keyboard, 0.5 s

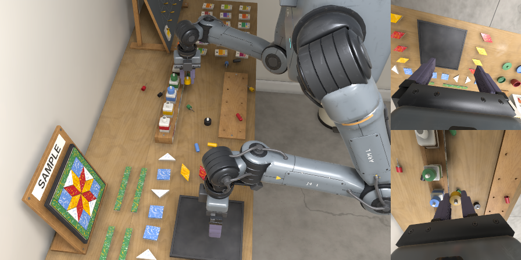R -26 998 1161, 0 100 0, 100 0 5, 27. L 58 910 529, 0 100 0, -11 0 -99, 94. Base. Camera 1119, 0 74 67, 100 0 0

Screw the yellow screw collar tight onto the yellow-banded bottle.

R> a54 r1 s72 q45 x26
